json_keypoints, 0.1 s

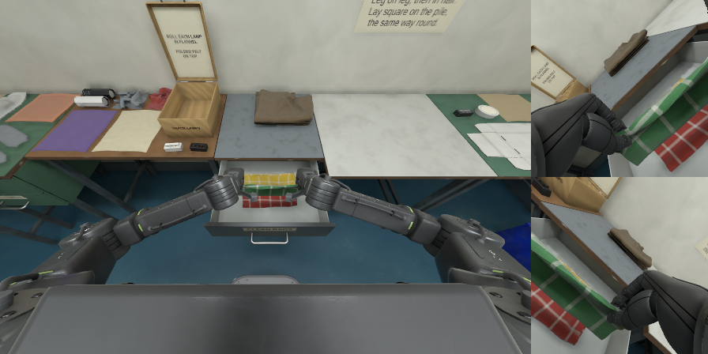R 457 -123 842, 16 1 -99, 99 4 16, 1, tips 13 29 106, 19 42 106, 3 43 106, -10 39 103, -23 40 92. L 459 87 842, 16 -1 -99, -99 6 -16, 1, tips 12 -28 105, 16 -42 105, 3 -42 106, -11 -38 102, -23 -40 92. Base. Head 0 56. Camera 124 0 1388, 56 0 -83, 0 -100 0
{"right": {"points": [438.3, -124.2, 960.6, 447.0, -123.5, 840.5, 467.3, -122.6, 843.7], "thumb": [13.2, 29.4, 105.5], "index": [19.4, 42.3, 105.6], "middle": [2.7, 42.8, 106.4], "ring": [-10.4, 38.5, 102.5], "little": [-23.4, 40.0, 92.0]}, "left": {"points": [440.3, 88.4, 960.3, 448.5, 87.8, 840.1, 469.5, 86.5, 843.5], "thumb": [12.3, -28.1, 105.4], "index": [16.3, -42.1, 105.4], "middle": [3.3, -42.0, 105.6], "ring": [-10.7, -38.4, 102.2], "little": [-22.7, -39.7, 92.0]}, "base": [0.0, 0.0, 0.000], "head": [-0.003, 0.978]}

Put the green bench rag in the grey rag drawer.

{"right": {"points": [444.0, -122.4, 936.7, 433.8, -122.7, 816.7, 454.0, -121.8, 816.7], "thumb": [14.6, 50.1, 97.7], "index": [16.2, 31.4, 100.9], "middle": [3.4, 36.6, 103.2], "ring": [-10.4, 38.4, 102.5], "little": [-23.3, 40.6, 92.0]}, "left": {"points": [445.9, 88.4, 936.8, 435.8, 88.9, 816.8, 455.7, 87.7, 816.8], "thumb": [14.6, -47.9, 98.6], "index": [16.3, -32.2, 101.6], "middle": [3.7, -37.4, 103.3], "ring": [-10.4, -37.8, 102.6], "little": [-22.8, -39.7, 92.0]}, "head": [-0.005, 0.978]}
